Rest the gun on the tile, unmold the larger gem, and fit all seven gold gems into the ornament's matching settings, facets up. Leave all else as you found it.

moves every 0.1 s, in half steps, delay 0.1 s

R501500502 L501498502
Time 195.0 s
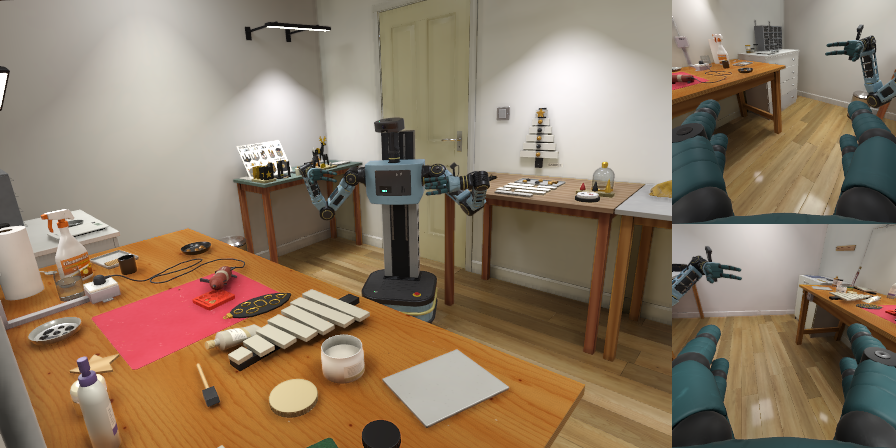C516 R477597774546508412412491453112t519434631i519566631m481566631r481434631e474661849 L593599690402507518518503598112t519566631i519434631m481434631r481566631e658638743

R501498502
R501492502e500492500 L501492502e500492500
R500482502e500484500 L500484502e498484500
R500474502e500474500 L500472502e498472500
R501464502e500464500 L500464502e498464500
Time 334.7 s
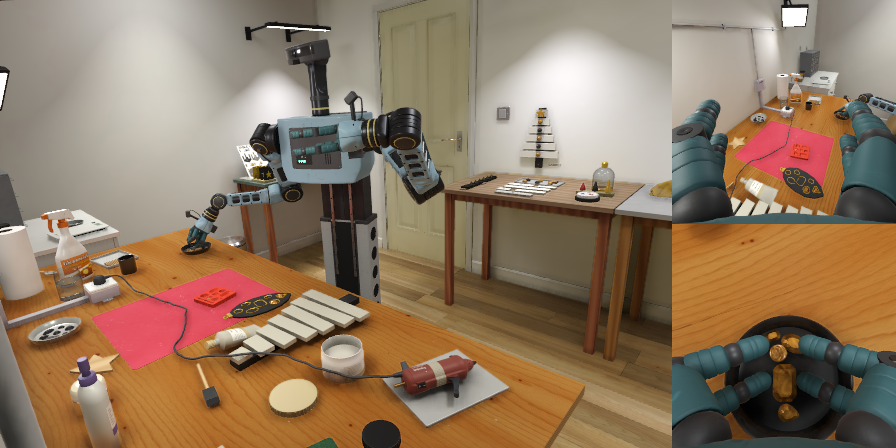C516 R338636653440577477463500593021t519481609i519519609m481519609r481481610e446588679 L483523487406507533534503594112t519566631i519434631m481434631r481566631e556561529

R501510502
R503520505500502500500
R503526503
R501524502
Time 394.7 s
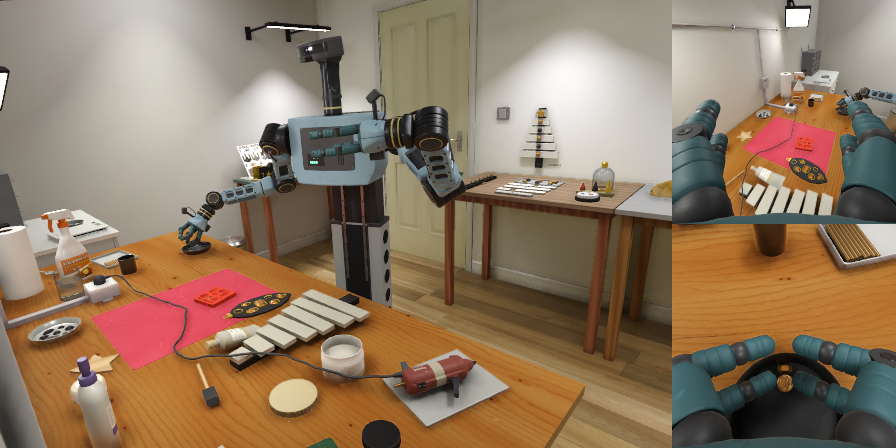C516 R333631647441567454439500579012t519486609i519514609m481515609r481486610e439578680 L494523475406507533534503594112t519566631i519434631m481434631r481566631e567561517

hold
R501500502
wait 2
R494514499
R487528495
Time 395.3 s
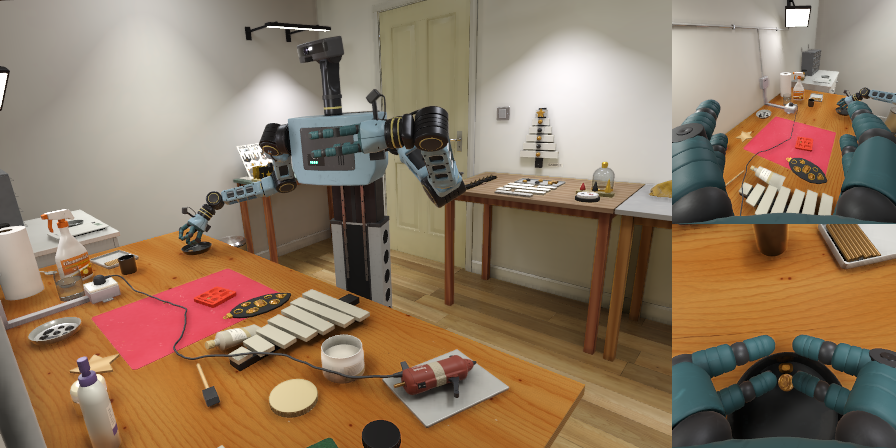C516 R333631647441567454439500579012t519486609i519514609m481515609r481486610e440578680 L494523475406507533534503594112t519566631i519434631m481434631r481566631e567561517

R484538492
R485538492
R491534496
R496528499
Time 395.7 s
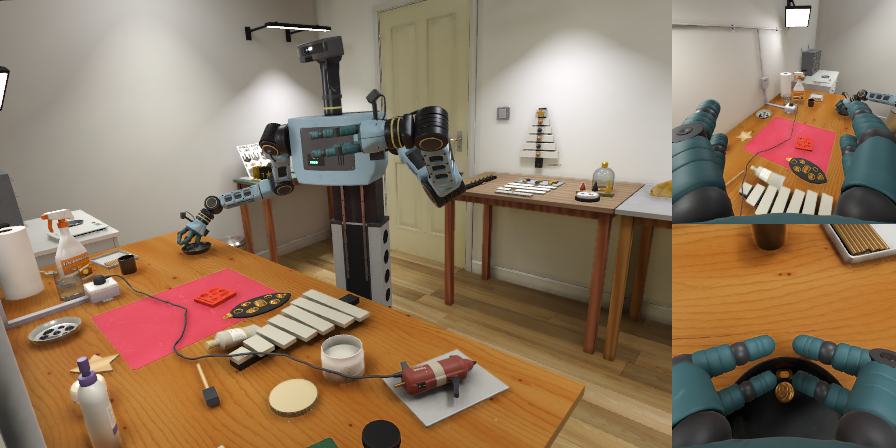C516 R331636646441567454438500579012t519486609i519514609m481515609r481486610e437581678 L494523475406507533534503594112t519566631i519434631m481434631r481566631e567561517

R500518502500502500500
hold
hold
hold
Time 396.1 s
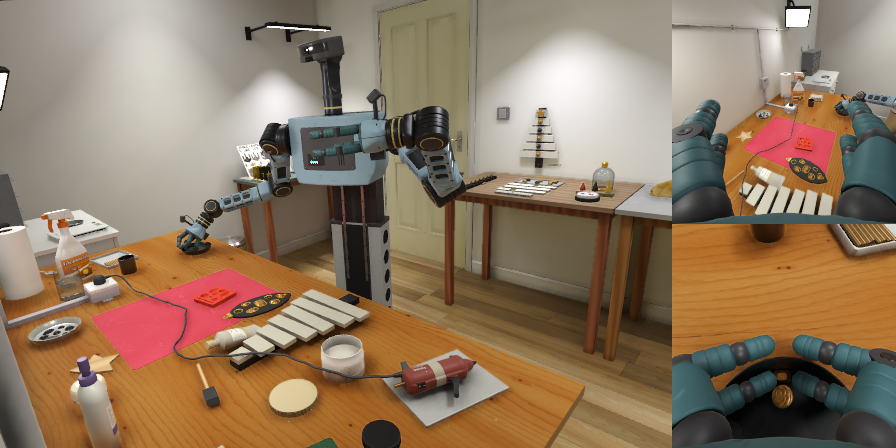C516 R330639645441567454439500579012t519486609i519514609m481515609r481486609e436582677 L494523475406507533534503594112t519566631i519434631m481434631r481566631e567561517

hold
R500506502500500500500t500505500i500495500m500495500r500505500
hold
Rt500505500i500495500m500495500r500505500
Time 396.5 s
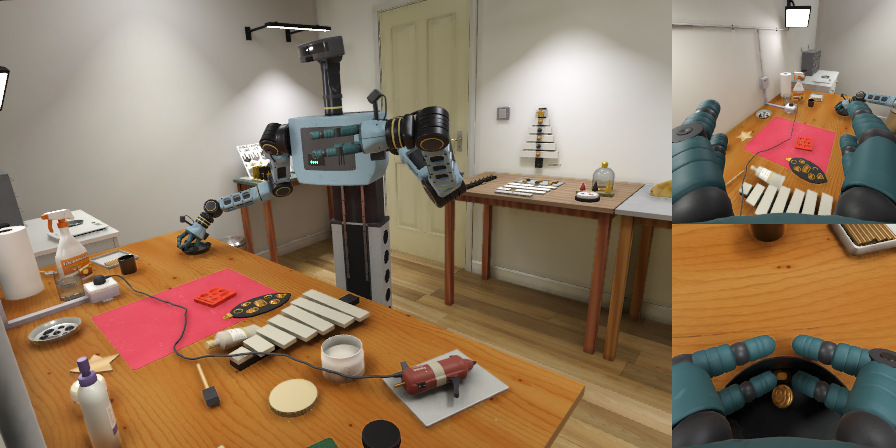C516 R330639645441567455439500579010t519487609i519513609m481514609r481486609e435582677 L494523475406507533534503594112t519566631i519434631m481434631r481566631e567561517

Rt500505500i500495500
Rt500505500i500495500m500501500r500500499
Rt500500499i500499499m500499499r500501499
Rt500499499i500499498m500497498r500503498
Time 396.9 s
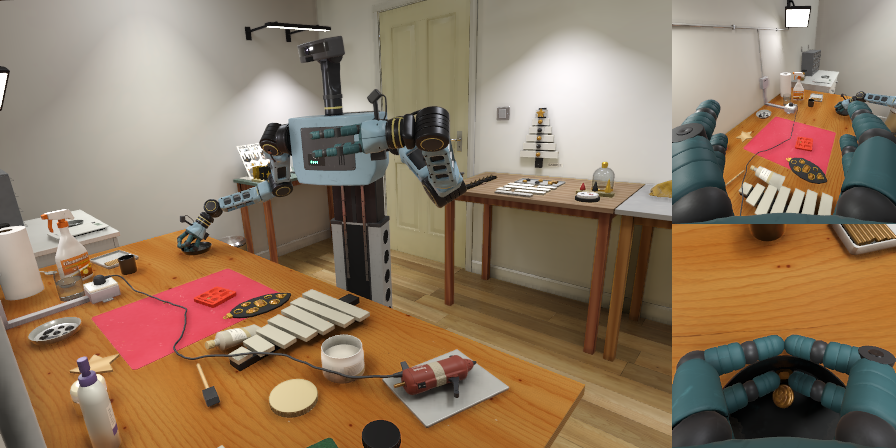C516 R330639646442567455439500579000t519493609i519507609m481512609r481489609e435582677 L494523475406507533534503594112t519566631i519434631m481434631r481566631e567561517

hold
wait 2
R500498500
R500482500
R500470500
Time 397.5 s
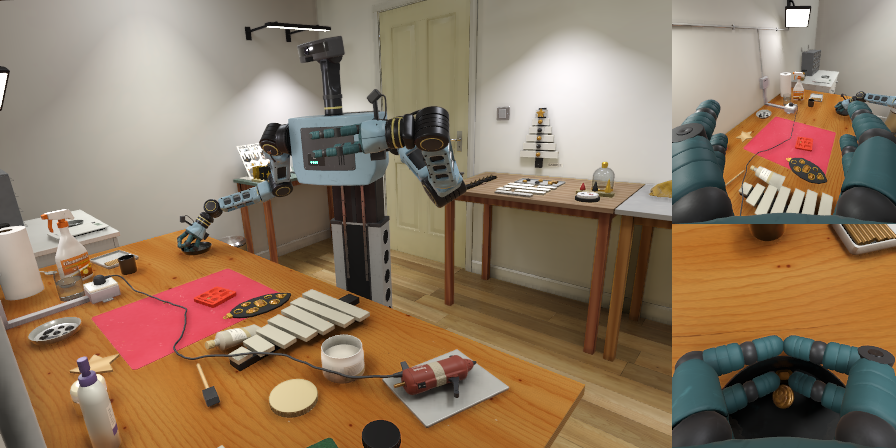C516 R330639645442567455439500579000t519492608i519507608m481512609r481489609e435582677 L494523475406507533534503594112t519566631i519434631m481434631r481566631e567561517

R500460500
R501466502
hold
R502490500
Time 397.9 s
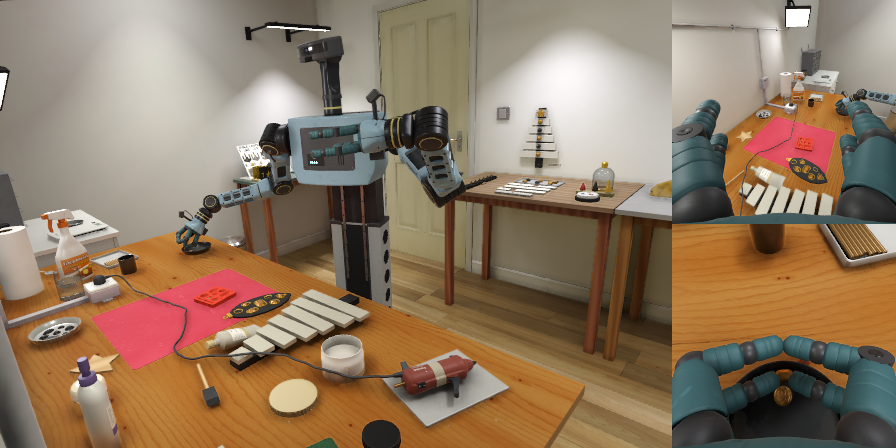C516 R330634645441567455439500579000t519492608i519507608m481512609r481489609e436580679 L494523475406507533534503594112t519566631i519434631m481434631r481566631e567561517

hold
hold
hold
R512480485500492500500
R522460462500484500500
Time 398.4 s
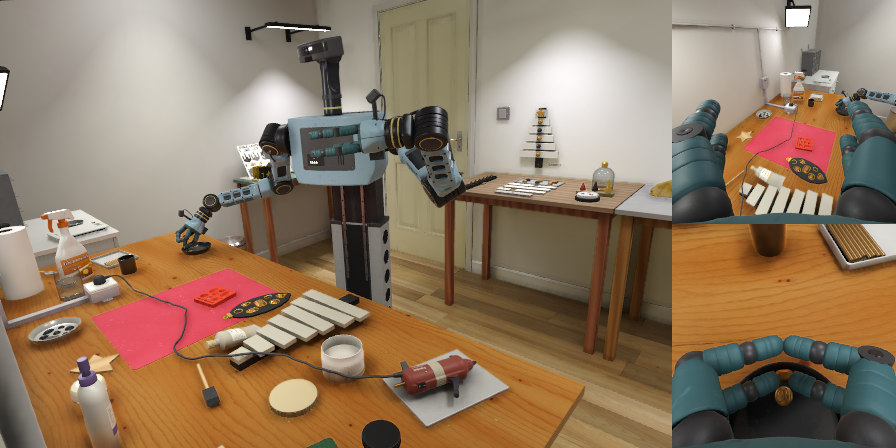C516 R330633645441567455439500579000t519492608i519507608m481512609r481489609e437580679 L494523475406507533534503594112t519566631i519434631m481434631r481566631e567561517

R537444435500476500500
R546442415500470502500
R556456401500466502500
R563472390500464500500e502492507
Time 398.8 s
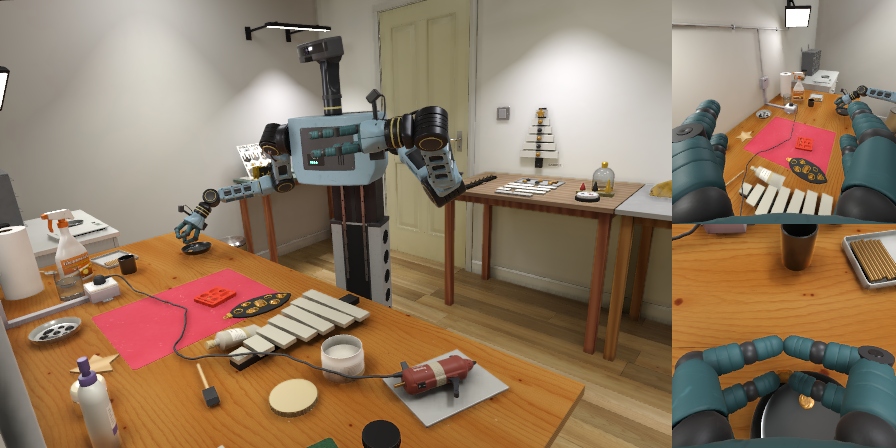C516 R335626636447567449431500572000t519492608i519507608m481512609r481489609e438578681 L494523475406507533534503594112t519566631i519434631m481434631r481566631e567561517

R570488386498462500500e499496504
R572494386498462500500
R576498387498464500500
R578498388498464500500
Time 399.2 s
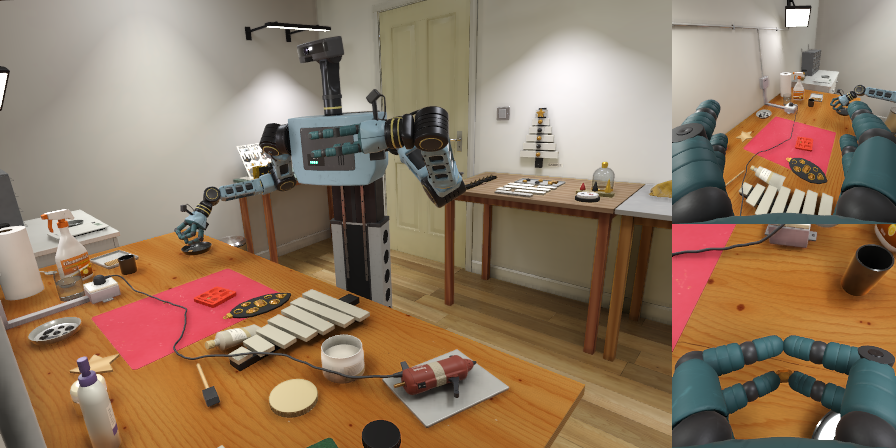C516 R346622618458567439417499556000t519492608i519507608m481512609r481489609e439577682 L494523475406507533534503594112t519566631i519434631m481434631r481566631e567561517

R580498388498464500500
R582498391498464500500
R585500394498462500500
R587500394500462500500
